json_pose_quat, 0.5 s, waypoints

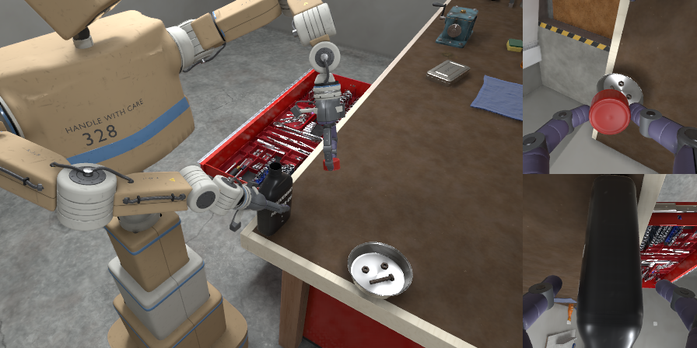R 360 213 125, -7 74 -67, -99 -10 0, 92, tips 0 -55 146, 0 53 147. L 492 288 285, 38 -26 -89, -37 84 -40, 32, tips 0 25 145, 0 -24 146. Camera 823 -312 849, -51 54 -67, 74 67 -1
{"right": {"position": [0.360, 0.213, 0.125], "rotation": [0.273, -0.679, 0.612, 0.301], "gripper": 0.092, "thumb": [0.000, -0.055, 0.146], "index": [0.000, 0.053, 0.147]}, "left": {"position": [0.492, 0.288, 0.285], "rotation": [0.157, -0.223, 0.946, -0.174], "gripper": 0.032, "thumb": [0.000, 0.025, 0.145], "index": [0.000, -0.024, 0.146]}}

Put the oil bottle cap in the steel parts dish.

{"right": {"position": [0.366, 0.149, 0.201], "rotation": [0.272, -0.679, 0.611, 0.302], "index": [0.000, 0.054, 0.147]}, "left": {"position": [0.597, 0.307, 0.293], "rotation": [0.357, 0.081, 0.922, -0.126], "gripper": 0.018, "thumb": [0.000, 0.001, 0.136], "index": [0.000, 0.009, 0.131]}}
